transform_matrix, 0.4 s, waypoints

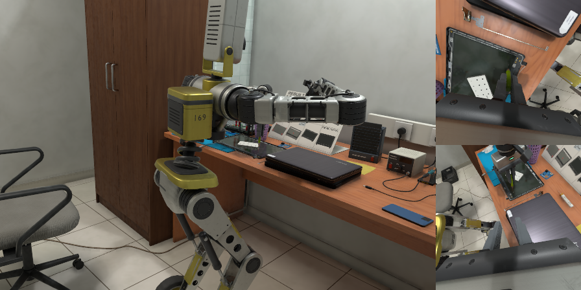R 379 -54 997, 0 71 -71, 100 0 0, 30. L 414 210 862, -1 2 -100, -94 -35 0, 10. Base. Camera -632 -1185 1320, 48 83 -29, 87 -49 4
right matrix: 0.000 1.000 -0.004 0.379 0.707 0.003 0.707 -0.054 0.707 -0.003 -0.707 0.997; gripper: 0.030
left matrix: 0.349 -0.937 -0.010 0.414 -0.937 -0.349 0.023 0.210 -0.025 0.001 -1.000 0.862; gripper: 0.010
base: 0.000 0.000 0.000

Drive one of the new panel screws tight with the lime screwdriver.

left matrix: 0.341 -0.940 -0.006 0.412 -0.940 -0.341 0.025 0.208 -0.026 -0.003 -1.000 0.862; gripper: 0.000
